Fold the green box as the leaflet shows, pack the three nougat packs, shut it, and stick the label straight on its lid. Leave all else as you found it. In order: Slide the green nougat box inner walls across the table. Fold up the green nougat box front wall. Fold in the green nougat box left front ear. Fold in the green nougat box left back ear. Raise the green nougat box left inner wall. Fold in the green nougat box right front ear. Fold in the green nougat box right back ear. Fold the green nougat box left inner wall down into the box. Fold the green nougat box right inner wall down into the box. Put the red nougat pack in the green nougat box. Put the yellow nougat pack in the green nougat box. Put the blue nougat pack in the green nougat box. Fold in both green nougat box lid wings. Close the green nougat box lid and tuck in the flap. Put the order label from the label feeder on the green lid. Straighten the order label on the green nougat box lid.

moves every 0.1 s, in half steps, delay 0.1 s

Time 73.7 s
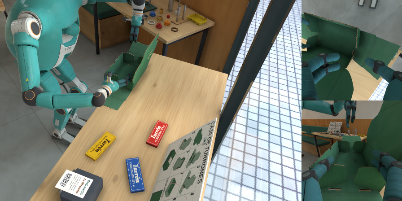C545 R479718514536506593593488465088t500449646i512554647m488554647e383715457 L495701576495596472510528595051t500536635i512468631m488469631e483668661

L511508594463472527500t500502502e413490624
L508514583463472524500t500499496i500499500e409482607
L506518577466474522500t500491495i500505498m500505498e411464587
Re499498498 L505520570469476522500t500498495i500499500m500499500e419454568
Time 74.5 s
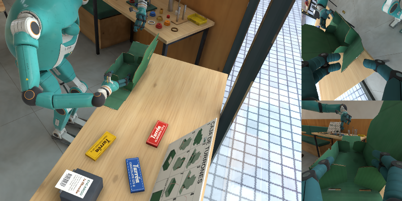C545 R479718514536506593593488465088t500449646i512554647m488554647e383714456 L497704608486566426462565565045t500532630i512469630m488470631e449658700

L489576524462470526500e445604531
L485586517462470526500e436644523
L488568507472478520500e452614508
L494534499e476552502
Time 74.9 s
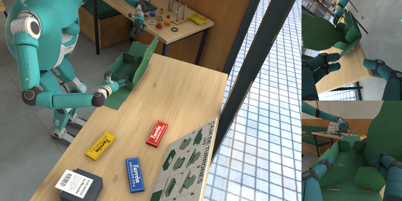C545 R479718514536506593593488465088t500449646i512554647m488554646e383714456 L494717613494542409439570536046t500532629i512469631m488469631e438676706

L500506497
hold
hold
hold
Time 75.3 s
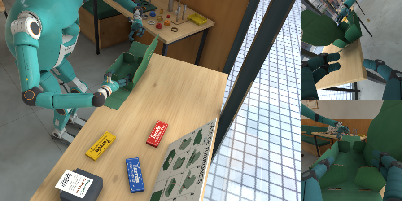C545 R479718514536506593593488465088t500449646i512554647m488554646e383714456 L494721613496537407435570530046t500532629i512469631m488469631e435683706

hold
L522482477494506492500e515538483
L540466455487512484500
L541470446486514483500
L529484446489512486500
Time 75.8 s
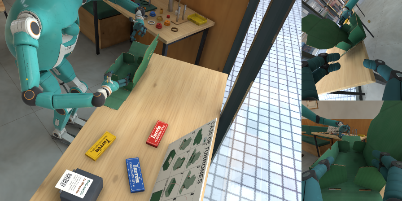C545 R479718514536506593593488465088t500449646i512554647m488554646e383714456 L498718608494533406440575530046t500532629i512469631m488469631e439689702

L510502451494506492500
L495514455497502497500
L486502454497504493500
L488480453493506488500
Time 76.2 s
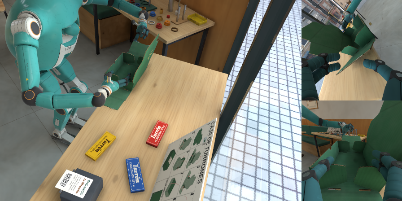C545 R479718514536506593593488465088t500449646i512554647m488554646e383714456 L500717598490528404447580529046t500532629i512469631m488469631e445696696

L488460453490508485500
L489452455489508483500e517504486
L488450453488510479500
L484456449488512476500
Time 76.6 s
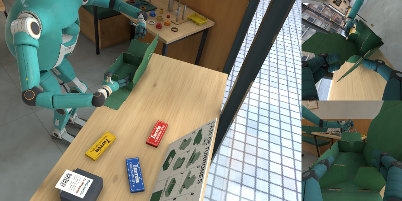C545 R479718514536506593593488465088t500449646i512554647m488554646e383714456 L498710588488522403458587525046t500532629i512469631m488469631e448699693

L485462443487512474500
L484470441484512474500
L485488446482512474500
L486508450480512472500
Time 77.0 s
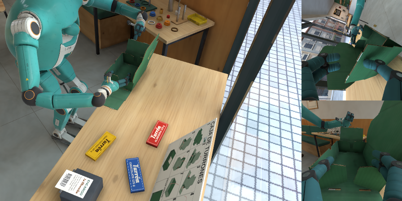C545 R479718514536506593593488465088t500449646i512554647m488554646e383714456 L494701577482515403477596519046t500532629i512469631m488469631e453703686

L491536466479508474500e489558458
L493554482478506476500t500501501
L497542493486504486500
hold
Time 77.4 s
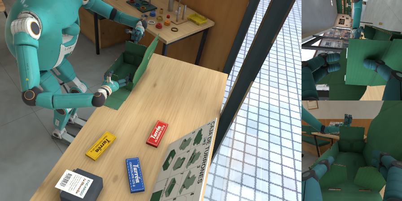C545 R479718514536506593593488465088t500449646i512554647m488554646e383714456 L491707570477503403498600504046t500532629i512469631m488469631e451716676

hold
L502502499
Rt500513499i500483500m500483500 L502504499
Rt500522497i500476499m500476499 L502512499
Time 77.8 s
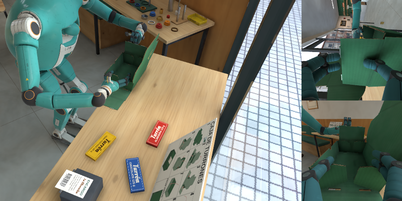C545 R479718514536506593593488465088t500449646i512554647m488554646e383714456 L491708569476501403500600501046t500532630i512469631m488469631e450718675

R496524498t500531494i500471497m500470497 L501520502503500500500
R497522500501500504500t500530492i500474495m500473495 L501524502504500499500
R498518501t500518495i500485497m500484497 L503524500
Rt500500501i500499500m500493500 L502524499502500499500
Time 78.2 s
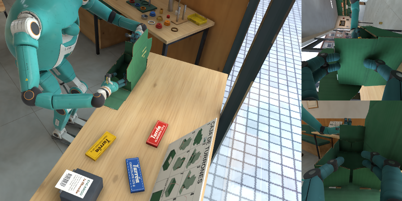C545 R479719513536507593593487465032t500479642i512525645m488530645e383714456 L491712570476503403500600503046t500533630i512469631m488469631e449718675

R494520502501500507500t500487504i500509502m500501501 L500522500504500499500
R493522503t500483505i500512503m500503501 L500514500
Rt500484504i500511502m500504501
Rt500486503i500508501m500504501
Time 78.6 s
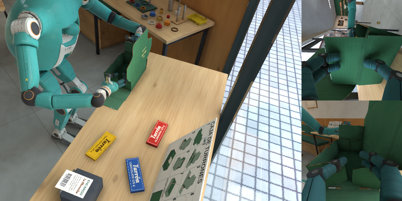C545 R479719513537507593592488464033t500479642i512527645m488531646e382714456 L491716570476505403501600505047t500533630i512469631m488469631e449719674

Rt500487503i500506501m500503501 L502502499
R494524499t500486502i500505500m500503500
Rm500503500
R493524498499498506500t500486502m500503500
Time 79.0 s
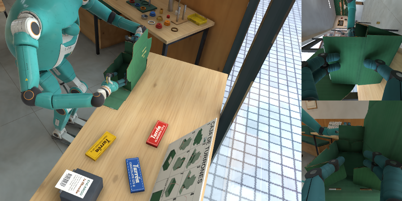C545 R479719514537506593592489464043t500475644i512535647m488534646e382715456 L491716570476505403501600505047t500533630i512469631m488469631e449719674

Ri500502500m500503500
Rm500503500 L500500497
Rm500503500
hold
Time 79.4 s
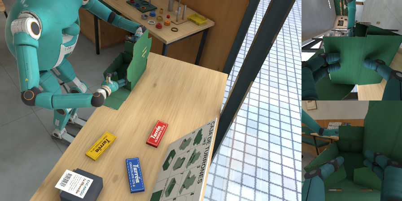C545 R479719514537506593593490464046t500473644i512538646m488536646e382715456 L491716570476505403501600505047t500533630i512469631m488469631e449719674

L500500497
Rt500487501
hold
R495526497497498503500t500494501i500491500m500493500
R496528495496498498500t500498500i500488499m500490499
R497530497495498494500t500502500i500486499m500487499
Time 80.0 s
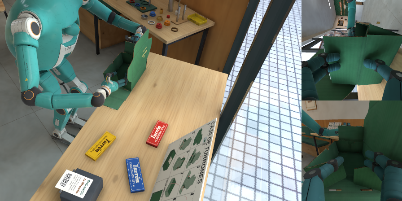C545 R479719514537506593592489463046t500473644i512537646m488536646e382715457 L491716570476505403501600505046t500533630i512469630m488469631e449719674

R497530497495496494500t500499501i500492499m500492499
R497528497495496497500t500494502i500498500m500496500
Rt500491502i500503500m500498500
Rt500489502m500499500
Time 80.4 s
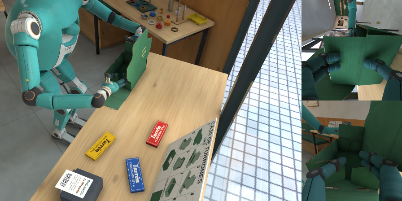C545 R479720514537506593592482465031t500479643i512525645m488529646e383716458 L491716570476505403501600505046t500533630i512469630m488469631e449719674

Rt500488502i500504500m500501500
Rt500487503i500503501
R496522498503500516500t500484504i500506502m500504501
R496514498508500529500t500471505i500519503m500519503
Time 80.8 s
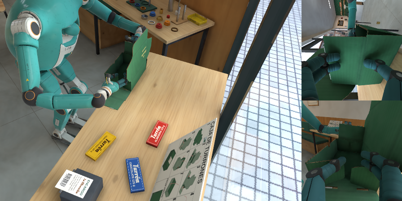C545 R479720514537506593592481465034t500478643i512529646m488529646e383716458 L491716570476505403501600505046t500533630i512469630m488469631e449719674

R496510498510500538500t500458503i500533502m500533502 Li500499501
R494510499510500535500t500458500i500535499m500537499
R497510497509502531500t500467495i500525497m500534495
R501512494508502529500t500483496m500531493
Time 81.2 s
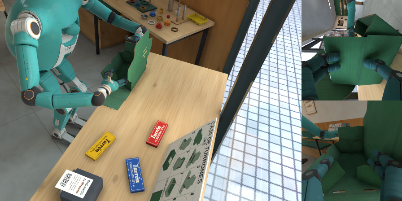C545 R478717515536506593593501464096t500441648i512558649m488550650e383713456 L491716570476505403501600505047t500533630i512469631m488469631e449719674

R502512493508504529500t500495499m500529491
R501514494509504531500t500501501m500526491
R499516493509504531500t500503501i500501500m500524490
R501518492510504528500m500521490 L502502499500500500500
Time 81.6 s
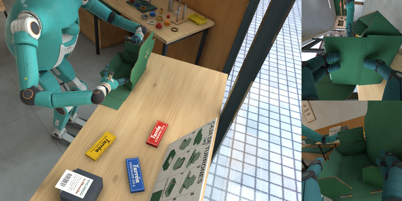C545 R478714515536506593592516464125t500426645i512570646m488567649e383711454 L491716570476505403501600505047t500533630i512468631m488469631e449719674

R499520493508504522500t500501500m500520490
R498524494
R496526495502504512500m500519490 Li500501500
R496526495500506510500e486498496
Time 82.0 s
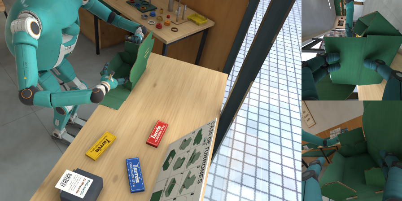C545 R477713516536506593590523463126t500428645i512571646m488571647e382710453 L491716570476505403501600505047t500533630i512468631m488469631e449719674

R496526495502506509500e486498496
R496526495502504509500
R497524497502504509500 Li500500499
R496522498502504509500m500515492
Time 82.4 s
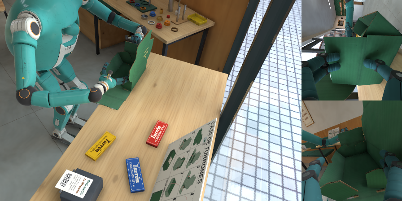C545 R476714516538506592590521461126t500428645i512571646m488573645e379710452 L490716570476505403501600505047t500533630i512469631m488469631e449719674

R496522498502504509500m500513493
R497522497m500511494
R499520498503504507500m500510495
Rm500509496
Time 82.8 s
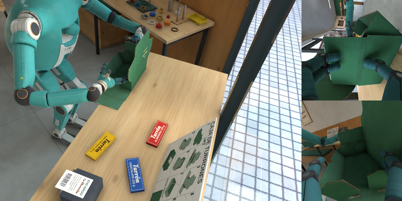C545 R475714517540507591589519459126t500428645i512571646m488576644e377710452 L491716570476505403501600505047t500533630i512469630m488469631e449719674

R500518497m500508497
R502518496m500507498 Li500500501
Rm500505498
Rm500505498
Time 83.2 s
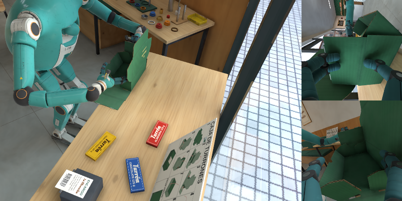C545 R474714517541507591589518458126t500428645i512571646m488576645e376710452 L491716570476505403501600505047t500533630i512469630m488469631e449719674

Rm500504498
R499522496500498503500
R495530491495492491500m500504499 Li500499501
R492536491492490481500m500503499
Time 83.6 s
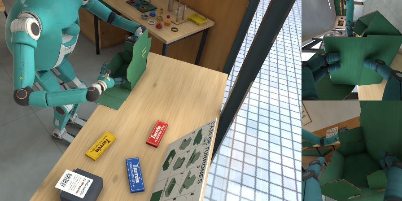C545 R474715517541507591589517459126t500428645i512571646m488574645e377711452 L491716570476505403501600505046t500533630i512469630m488469631e449719674

R495538494488494476500m500503499
R497534497491498482500m500502499
hold
R500520497501500504500m500501499
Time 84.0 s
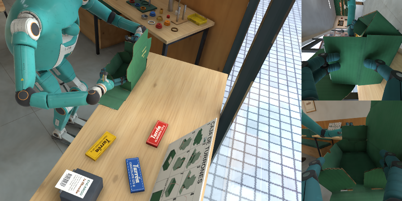C545 R473719516538507592593494463126t500428645i512571646m488574646e376714455 L491716570476505403501600505047t500533630i512469631m488469631e449719674

hold
Rm500499500
R502518496t500503501i500498500m500497501
R503520495t500511500i500490500m500488501 Li500499500
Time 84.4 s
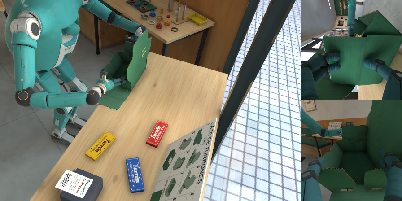C545 R473719516538507592593494463126t500428645i512571646m488573645e376714455 L491716570476505403501600505047t500533630i512469631m488469631e449719674

R506520495501502502500t500513500i500488500m500485501
R507520497i500488500m500486501
R507520497t500508501i500489500m500486501
R507520497500502503500t500507501i500488500m500486501 Li500500499
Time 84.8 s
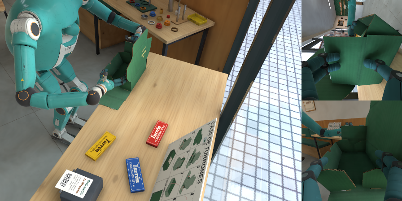C545 R474719516538507592592494462107t500437645i512559647m488563646e377715455 L491716570476505403501600505047t500533630i512469631m488469631e449719674

R509520498t500507501i500488500m500486501
R507522499500502500500t500507500i500488500m500486501
R506522498t500508500i500495500m500487501
R506522498500502500500t500508500i500495500m500487500 Li500500501
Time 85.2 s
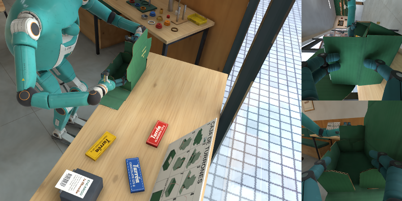C545 R475719515540507592592494461088t500444646i512545647m488553646e378715455 L491716570476505403501600505047t500533630i512469630m488469631e449719674

R507522499499502498500t500509500
R507522499499502498500t500509500m500495500
R504524499499502496500t500508500m500495500
R504524499499502496500t500504500i500493499m500493500
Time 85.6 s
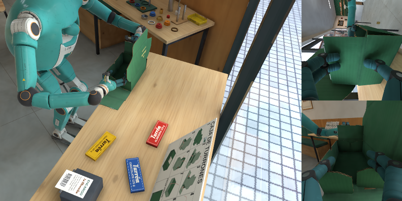C545 R477719515541507591591492460072t500454646i512541647m488544646e379715456 L491716570476505403501600505047t500533630i512469630m488469631e449719674

R506524498498502494500t500515498i500485498m500482498
R506524498496502495500t500523495i500480497m500477497
R506526498496504495500t500517497i500490499m500486499
Rt500504499i500501500m500496500
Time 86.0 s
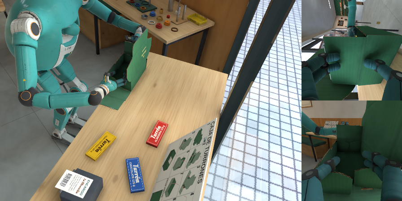C545 R478719514543507590590488458045t500469644i512528645m488533645e379716456 L491716570476505403501600505047t500533630i512469630m488469631e449719674

Rt500493502i500508502m500502501
Rt500490503i500510502m500504501
Rt500489502i500508501m500504500
Rt500490501i500506500m500504500
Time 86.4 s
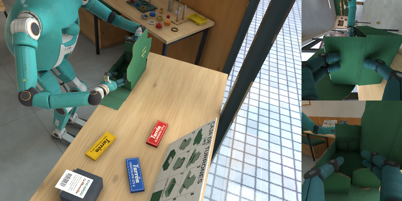C545 R479719514544507590589487457042t500473644i512531646m488533646e379716457 L491716570476505403501600505047t500533630i512469631m488469631e449719674

Rt500491501i500504500m500504500
Rt500492501i500503500
Rt500492501m500504500
Ri500502500
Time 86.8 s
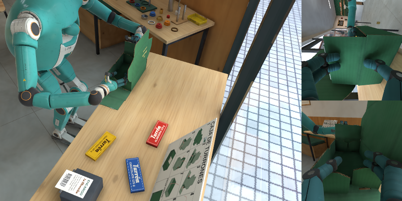C545 R479719514544507590590486458050t500469645i512537646m488535646e379716457 L491716570476505403501600505047t500533630i512469631m488469631e449719674

Rt500492500 L499512493507500497500
L494530487521498494500
Ri500501500 L492536483532498489500
Rt500493501m500503501 L493528485537500486500e536446522
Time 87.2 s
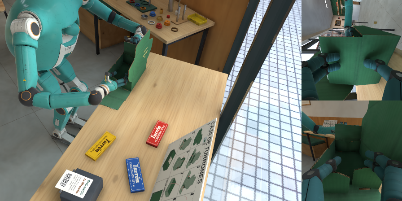C545 R479719514544507590590486458054t500467645i512538646m488537646e379716457 L490719569477512403503599512047t500533630i512469631m488469631e450718675

L496520485540500486500
L497518487540500486500i500502501
L497518487540500486500
L497520487540500486500i500505501
